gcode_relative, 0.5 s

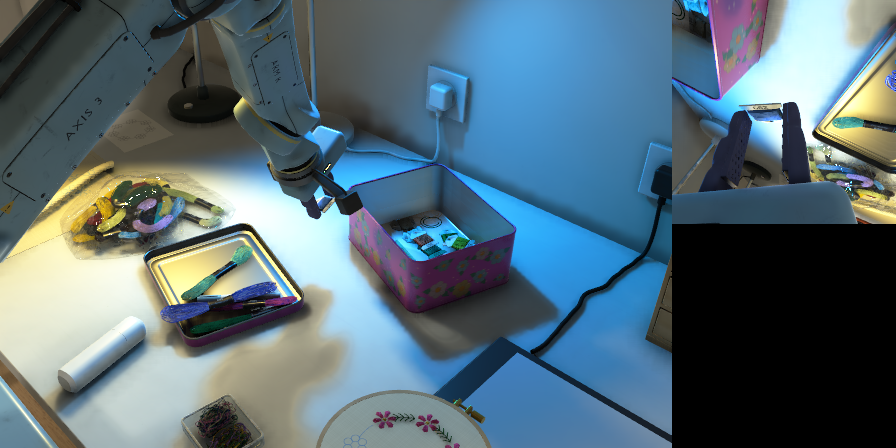R 634 124 110, 37 9 -92, -91 -17 -38, 30. Camera 68 -512 684, 56 59 -58, 72 -70 -2

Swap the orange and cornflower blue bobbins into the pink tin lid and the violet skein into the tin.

G91 G1 X-82.5 Y34.1 Z-52.8 A5.5 B14.5 C11.4 S20.0
